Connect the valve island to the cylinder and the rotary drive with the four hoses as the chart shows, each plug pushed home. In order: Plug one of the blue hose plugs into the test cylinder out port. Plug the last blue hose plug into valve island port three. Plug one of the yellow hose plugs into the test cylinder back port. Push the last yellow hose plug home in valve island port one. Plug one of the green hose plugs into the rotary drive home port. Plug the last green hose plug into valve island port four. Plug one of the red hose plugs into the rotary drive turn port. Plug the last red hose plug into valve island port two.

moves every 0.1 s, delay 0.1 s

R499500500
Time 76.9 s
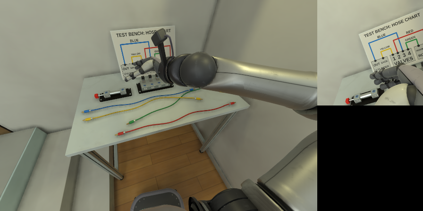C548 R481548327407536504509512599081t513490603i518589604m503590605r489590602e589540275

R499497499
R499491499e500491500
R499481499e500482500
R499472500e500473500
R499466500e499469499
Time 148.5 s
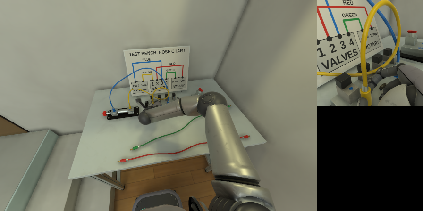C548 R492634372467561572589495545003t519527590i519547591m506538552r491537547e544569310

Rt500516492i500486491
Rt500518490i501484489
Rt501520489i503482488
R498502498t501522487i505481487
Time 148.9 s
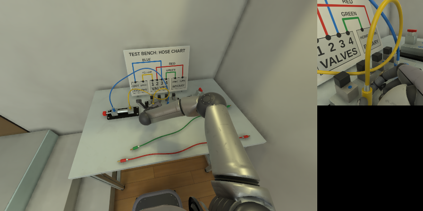C548 R492635372467561572589495545003t519527590i516548591m506538552r491537547e544570310

Rt501522486i505480486
R497503498501499496500t500522486i505480485
R496504498504499491500
R496506498504499490500
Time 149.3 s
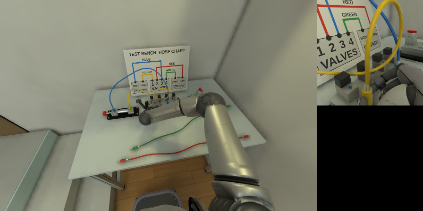C548 R492635372468561573589493545002t519528590i515548592m506538552r491537547e543570311

R496510497503500492500
R496513498
R496516497500500497500
R496518498500500498500
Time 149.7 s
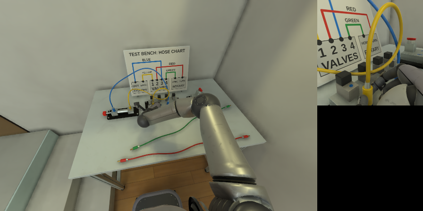C548 R491635372473560576588484544001t521529590i515548592m506538552r491537547e540571311

R496520498500499498500
R496519498500499497500
R496515498499499497500
R498508499497499501500t495517490i505478484
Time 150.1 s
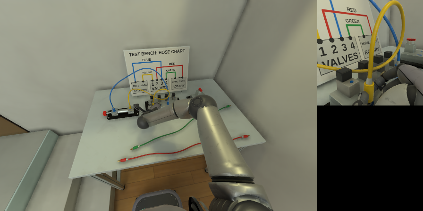C548 R491637373475559577588480544000t523532587i515550592m506538552r491537546e538573312

R500501499494500506500
R500500499494500508500
R500500499
hold
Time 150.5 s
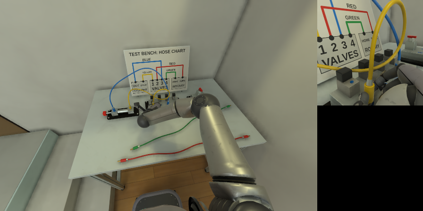C548 R491636372472561574588486545000t522532588i515550592m506538552r491537546e540572311

hold
hold
R500501498t498509495i502487493
R500499499t501500500i500499500
R500498499t500499500i499501500
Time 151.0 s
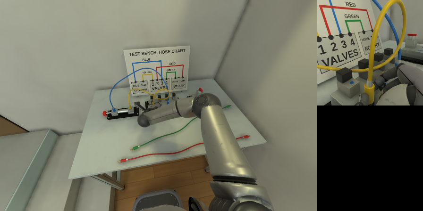C548 R491636372471561574588488545000t521531588i516550592m506538552r491537546e541571311

Rt500498500i497503500
R500498500t500497500i499503499
Rt498494501i499506499m500499502r500499502
Rt495492502m500499505r500498505
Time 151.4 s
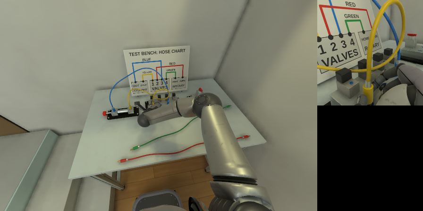C548 R491636371471561573588488545005t522528589i515553593m506538552r491537546e541571311

Rt493493501i499503499m500500506r500498506
Rt495498501m500500505r500498506
Rm500500505r500499504
R499498499500501501500t499501500
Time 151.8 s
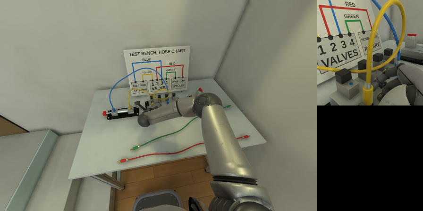C548 R492636372471561573588488545014t517521590i514557592m506537557r491535552e541571310

R500496499500504505500m500500503r500500502
R500495499499506508500t499500500
R500494499499507510500
R500495499499506509500
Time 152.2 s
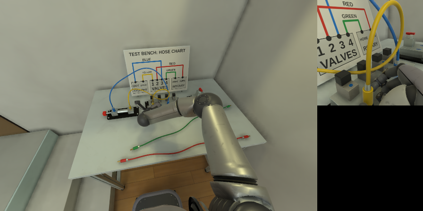C548 R492635372471560574590492543013t515522590i514557591m506537562r491534555e541571310

hold
hold
R499499499500501501500
Rt500505500i500495500
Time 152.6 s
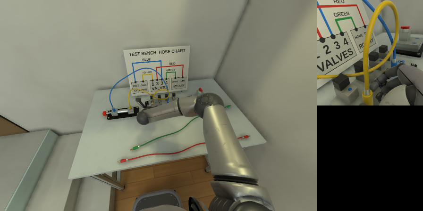C548 R492634372470559575593499538013t514522590i514557591m506537562r491534556e542571310

hold
hold
Ri500495500
Rt500497500i501495500
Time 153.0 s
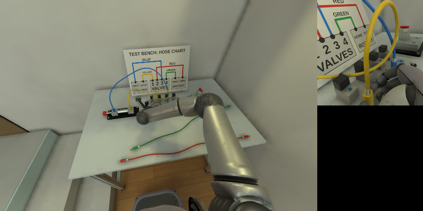C548 R492634372470559575593500537007t514526591i515553592m506537562r491534556e542571310

Ri501495500
Rt500500499i500499499
Rt500504498i500498498m500500499r500500499
Rt501507497i501496497m500500497r500500497
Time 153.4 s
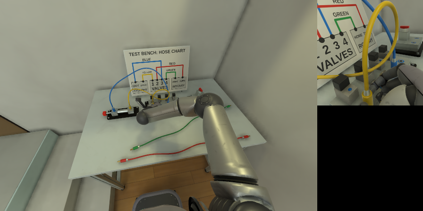C548 R492634372470559575593500537007t514523591i516548592m506537562r491534556e542571310

Rt501507498i501495497
Rt501507498i501493497m500500497
Rm500500497r500500498
Rr500500498
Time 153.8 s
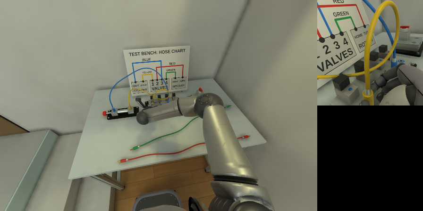C548 R492634372470559575593500537004t515526590i515549591m506537559r491534553e542571310

Rm500500497r500500498
Rr500500498
hold
Rt501509496i502491495m500500498r500501498
R499500500500500499500t501516492i503485491
Rt503522487i505480485
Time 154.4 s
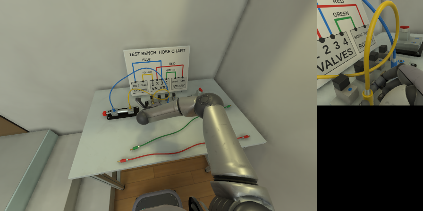C548 R492634372470559575593500537004t515527590i516548591m506537555r491534549e542571310

Rm500501499r500501499
Rt502521488i504480486m500501499r500501498
Rt501517491i503484489m500501498
Rt501515492i503485490
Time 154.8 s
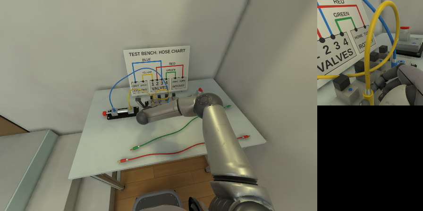C548 R492634372471559575593499537003t515527590i516548591m506538553r491536548e542571311

Rt502517490i504483488r500501499
Rt501513494i502486492
R499500500501500498500t501514493i503486491
R497501500502500495500t501516491i503484489
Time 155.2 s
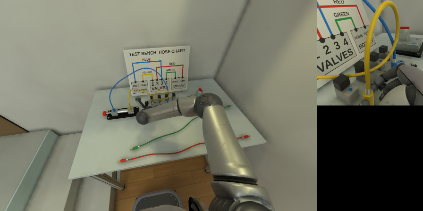C548 R492634372471559575593499537003t515527590i516548592m506538552r491536546e542571311

R497503500503500493500t502518490i504482487
R497506500503500494500t503520488i505481485
R497509499502500495500t503522487i505479483
R498512499m500500501
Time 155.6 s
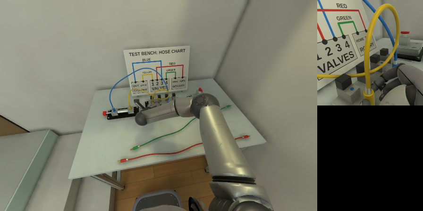C548 R491634372474558577592492537003t515528589i515548591m506538552r491537546e539571311

R498515499500500497500t502521488i505479484
R498518499
R497518499500500497500
R497516499500500497500
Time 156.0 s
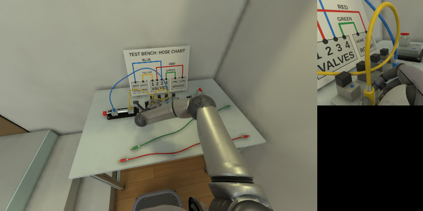C548 R491636373476558578592489537001t517529589i516548591m506538553r491537546e537573311

R498509499499500499500
R500502499497499505500
R500498499496499508500
R500498499
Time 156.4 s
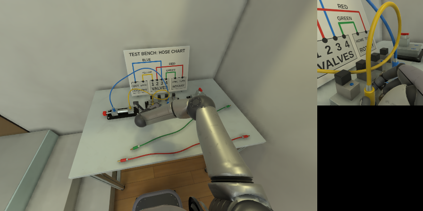C548 R491636373476558578592490537001t517529589i516548591m506538553r491537546e537573311

hold
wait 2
R500498499t502520487i505479484
R500496499t502516491i504483489
R500496499499500500500t500506497i501493497
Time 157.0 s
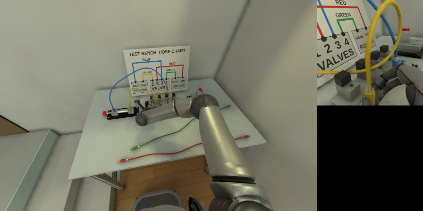C548 R491636372473558577593494537001t516529589i515548592m506538553r491537546e539572311

Rt500499500i500501500
Rt500498500i500502500
Rt501497500i500503500
Rt501497500i500503499
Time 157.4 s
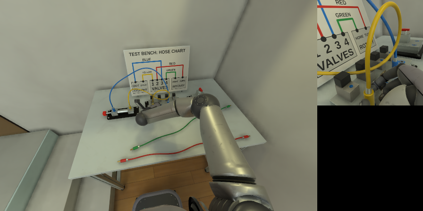C548 R491635372473559576593495537005t515527590i515550593m506538553r491537546e540572311

Rt499492501i499509499m500499504r500499504
Rt499495500i499507499m500498506
Rm500498506r500497506
Rt499500500m499500505r500498506
